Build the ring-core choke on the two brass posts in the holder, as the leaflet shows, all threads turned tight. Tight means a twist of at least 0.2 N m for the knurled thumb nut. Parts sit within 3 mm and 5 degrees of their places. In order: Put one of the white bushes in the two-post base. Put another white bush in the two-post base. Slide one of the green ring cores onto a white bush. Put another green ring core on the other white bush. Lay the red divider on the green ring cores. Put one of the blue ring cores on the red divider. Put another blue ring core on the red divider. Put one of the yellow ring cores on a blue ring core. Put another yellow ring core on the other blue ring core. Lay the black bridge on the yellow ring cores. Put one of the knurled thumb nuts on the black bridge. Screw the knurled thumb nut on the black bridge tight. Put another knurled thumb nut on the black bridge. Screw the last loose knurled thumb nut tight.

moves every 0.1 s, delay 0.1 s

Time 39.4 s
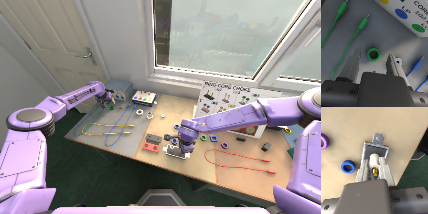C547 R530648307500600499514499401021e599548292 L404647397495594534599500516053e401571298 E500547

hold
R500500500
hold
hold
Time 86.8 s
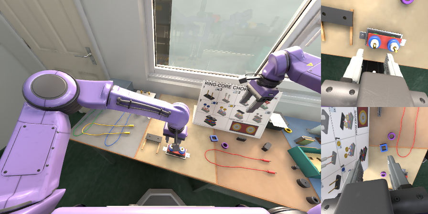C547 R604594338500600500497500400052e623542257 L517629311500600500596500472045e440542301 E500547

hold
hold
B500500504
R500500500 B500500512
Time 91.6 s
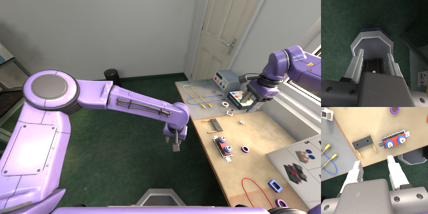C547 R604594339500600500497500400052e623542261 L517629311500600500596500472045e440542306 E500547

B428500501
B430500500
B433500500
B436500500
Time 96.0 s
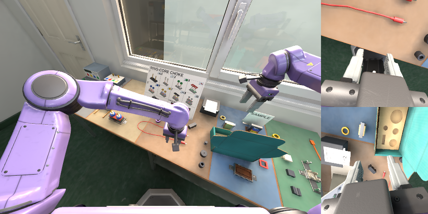C547 R604594339500600500497500400052e623542257 L517629311500600500596500471045e440542301 E500547

R521511498501495497500
R537520497502491495500
R550527496503487493500
R559532495503485491500e518532484
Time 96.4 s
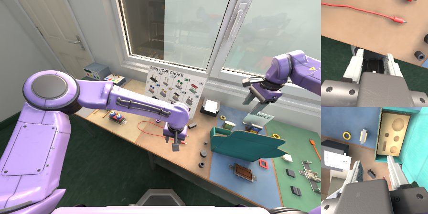C547 R611598338503600501503501400052e625544255 L517629311501600500596499471045e440542301 E500547

R563534495503484490500e520542483
R564535495503484490500e519549484
R565536496503484490500e516552483
R566536495503484490500e513552483
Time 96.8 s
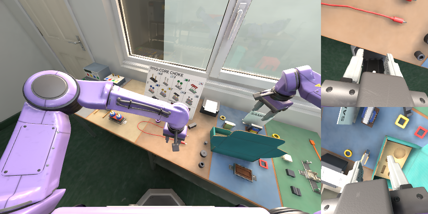C547 R630609337512599506520504402052e631555250 L517629311500600500596500471045e439542302 E500547

R566535495503484490500
R567535494504484489500
R567535495504484489500
R566535495504484489500
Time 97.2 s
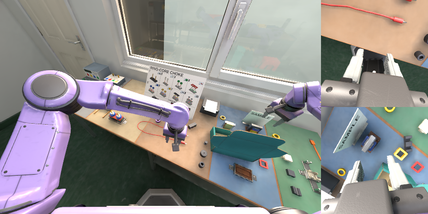C547 R651620335520597513538504408052e634570245 L517629311500600500596500471045e439542301 E500547

R566535495503484489500
R565536495503484490500
R563538496503485491500
R556542496503486491500
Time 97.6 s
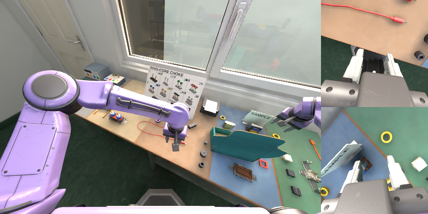C547 R672631334527594520554503416052e635577241 L517629311500600500596500471045e439542302 E500547

R546545497503488492500
R531541498503492494500
R518534499
R508521500501498498500
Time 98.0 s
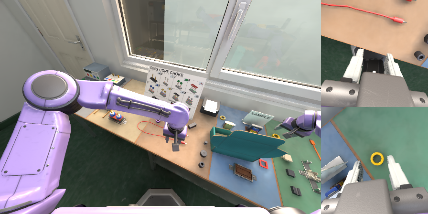C547 R685645333531591526564500423052e634576243 L517629311500600500596500471045e439542302 E500547

hold
hold
hold
hold
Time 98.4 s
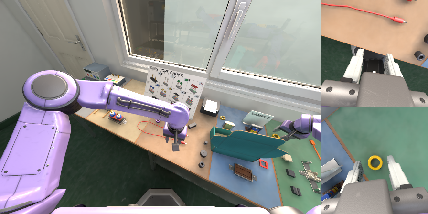C547 R687649333532591527565500424052e634573246 L517629311500600500596500471045e439542302 E500547

hold
R499509500
R499517500
R499524500
R499523500
R499517500
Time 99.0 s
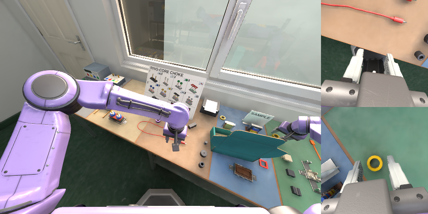C547 R687653333532591527565500424052e634572248 L517629311500600500596500471045e440542302 E500547

R499509500
hold
R500501500501500500460
R500500500500500500460
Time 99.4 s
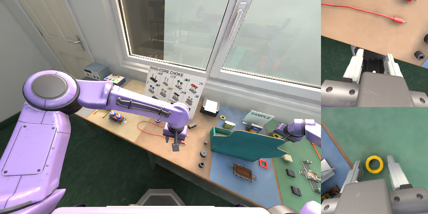C547 R686657333532591527565500424052e633571250 L517629311500600500596500471045e439542301 E500547

R500500500500500500465
hold
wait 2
R502490497 L489496497
R503478494 L477492494500500500504
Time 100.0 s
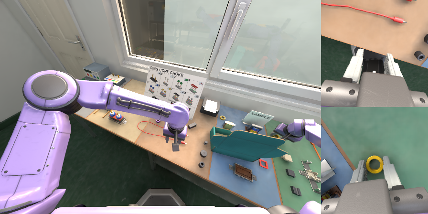C547 R686657333532591527565500424035e633571250 L517629311500600500596500471045e440542302 E500547

R504462491 L460486490e460487490
R503451488e503536464 L448483486500500500503e449486485
R501448485 L446482486e446488482
R500451482 L450484487e450490480
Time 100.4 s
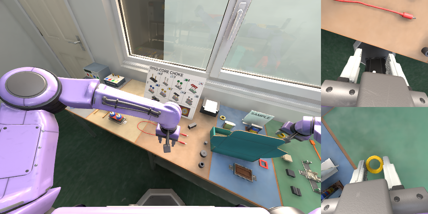C547 R687648331532591528565500424035e634578242 L507626309501600500596499471051e429539299 E500547

R499454479e498516476 L456486489e456493480
R494454474500505500500e498510475 L461487489e461496481
R488451467500510500500 L466489491
R479450460500515500500 L476492493
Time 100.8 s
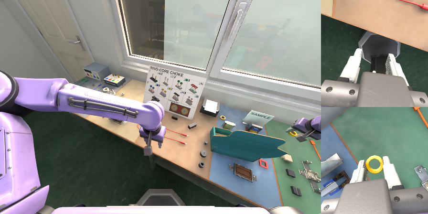C547 R687633325532591527564500424035e634586233 L492621305501600500596499471051e414536293 E500547

R473452456499516500500
R469456453499517500500 L495498498500500501500
R467460452499517500500
R464464451499517500500e492499466
